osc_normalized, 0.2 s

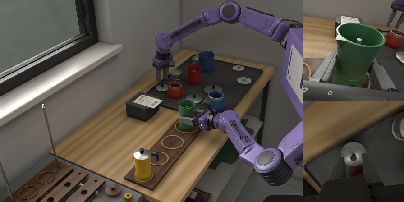R 631 -460 70, 9 -11 -99, -77 -64 0, 36. L 517 -102 69, 74 -63 -26, -65 -76 0, 62. Camera 592 1180 940, 5 -85 -52, -100 -3 -5

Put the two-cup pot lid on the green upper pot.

[0.010, 0.006, 0.001, 0.000, 0.000, 0.000, 0.24, 0.000, 0.000, 0.000, 0.000, 0.000, 0.000, -0.10]
